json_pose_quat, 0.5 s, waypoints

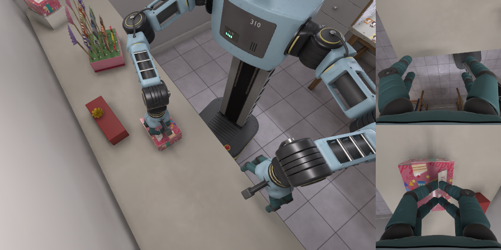R 520 -61 956, 8 -9 -99, 96 -25 10, 0, tips 19 -6 131, 19 7 131, -19 6 131, -19 -7 131. L 489 338 1113, 0 0 -100, -36 -93 0, 100, tips 19 58 131, 19 -58 131, -19 -58 131, -19 58 131. Base. Camera 683 261 1680, -31 -30 -90, -67 75 -2
{"right": {"position": [0.520, -0.061, 0.956], "rotation": [0.060, 0.791, 0.609, 0.005], "gripper": 0.000, "thumb": [0.019, -0.006, 0.131], "index": [0.019, 0.007, 0.131], "middle": [-0.019, 0.006, 0.131], "ring": [-0.019, -0.007, 0.131]}, "left": {"position": [0.489, 0.338, 1.113], "rotation": [0.001, 0.983, -0.185, 0.002], "gripper": 0.100, "thumb": [0.019, 0.058, 0.131], "index": [0.019, -0.058, 0.131], "middle": [-0.019, -0.058, 0.131], "ring": [-0.019, 0.058, 0.131]}, "base": [0.000, 0.000, 0.000]}

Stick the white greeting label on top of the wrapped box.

{"right": {"position": [0.519, -0.061, 0.952], "rotation": [0.014, 0.793, 0.608, -0.034], "thumb": [0.019, -0.003, 0.130], "index": [0.019, 0.001, 0.128], "middle": [-0.019, 0.001, 0.129], "ring": [-0.019, -0.001, 0.128]}, "left": {"rotation": [0.003, 0.983, -0.184, 0.005]}, "base": [0.000, 0.000, -0.001]}
